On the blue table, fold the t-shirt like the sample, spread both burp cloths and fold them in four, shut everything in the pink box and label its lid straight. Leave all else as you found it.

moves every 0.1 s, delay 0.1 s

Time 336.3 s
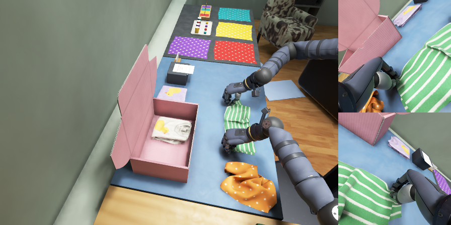C547 R576693445498600501406498533000t514538624i520552626m504551625r487547622l473548609e655649496 L565693380498600501594502466000t514462625i520449626m503448626r487453622l472451609e604641291

Rm501489494 Lm503509495
Ri498476488
hold
L499503500i497525488
R500498501500499499500 L499499499
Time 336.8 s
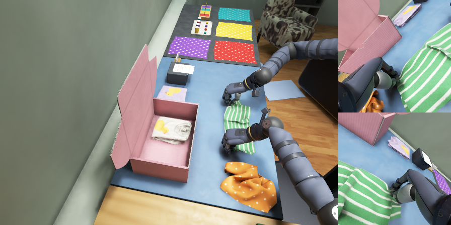C547 R576693445497600501406497533000t516540624i521552626m508552625r487547622l473548609e656649496 L565693380498600501594502466000t515460625i521448626m505450625r487453622l472451609e604641291

R500493501500497498500 L499494499m500510495
R500489502500497499500 L499490499
R501487501500497499500 L500487498500499499500
R502487501500497499500 L501487498
R501488502500497499500 L500489499
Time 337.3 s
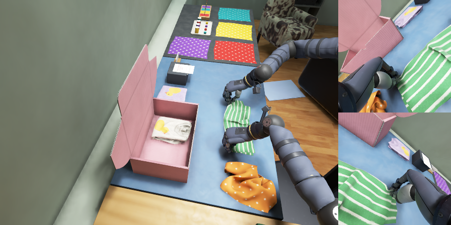C547 R576689445500600501404499529000t516540624i521552626m508552625r487547622l473548609e655647498 L565689379499600500594501467000t515460625i522448626m502453624r487453622l472451609e604639290

R501493501 L499493499
hold
R500500500
hold
R501498500 L501498500
R505489501499498499500 L505489498499500499500
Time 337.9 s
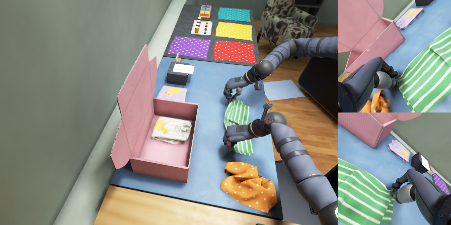C547 R577686446500600501404500527000t516540624i521552626m508552625r487547622l473548609e655645499 L565686378500600500594501467000t515459625i522448626m502453624r487453622l472451609e603638290

R510479501499496499500 L509479497499500498500
R514475501499495499500 L511475496499500498500
R515475501499495498500 L512474496499500498500
R515475501500495498500 L513475496499500498500e497487496
R515476499500495498500 L513476496499500498500e496484497
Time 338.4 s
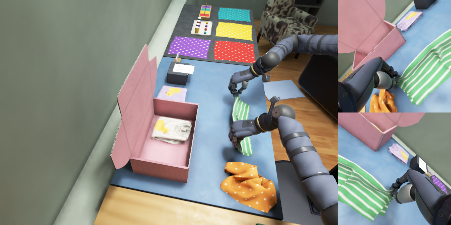C547 R582676446502600499402502520000t516540624i521552626m508551625r487547622l473548609e658640503 L569676377502600499594497467000t515459625i522448626m502453624r487453622l472451609e603634289

R516477499499496497500m497489495 L514477496499501497500e497487498
R516477499499498497500 L515477496499500497500e497488500
R517477499500498497500 L515477496499500497500e497488501
R518478498500498497500 L516478496499500497500t505460477
R518478498499498497500i497475488 L517479496499500497500
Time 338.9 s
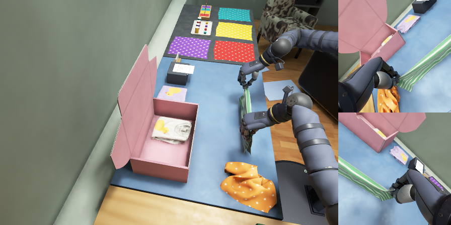C547 R591663446507600499401507514000t515541623i521552626m503550625r487547622l473548609e659634506 L577663375507600498594493467000t515459625i522448626m502453624r487453622l472451609e601627287

R517480498499498497500e501488504 L516480496499500498500
R511488499t505535480e500491502 L510487497499500498500
Rt505536480m502490494e500496501
R500500500500500499500
hold
